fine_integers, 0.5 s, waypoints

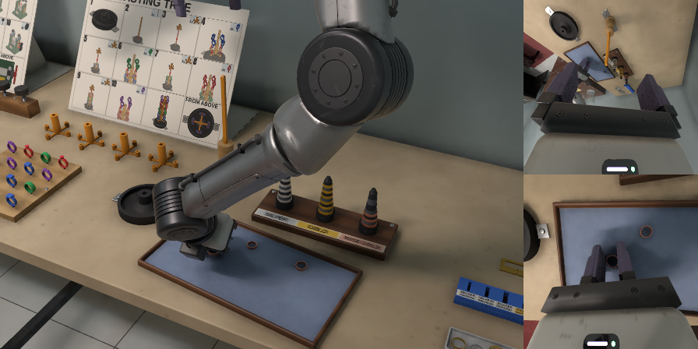R -12 -113 27, 58 -2 -81, -2 -100 0, 21. L 279 14 319, -20 -18 -96, 67 -74 0, 94. Base. Camera -669 -430 670, 77 27 -57, 34 -94 0
-1189,-11319,2743,29785,-338,9611,2097,27889,1374,31928,28171,10882,-3861,9400,0,0,0

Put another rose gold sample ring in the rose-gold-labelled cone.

7635,-26743,11615,29797,-361,9679,1838,27905,1325,31928,28168,10882,-3861,9400,-6,13,-2
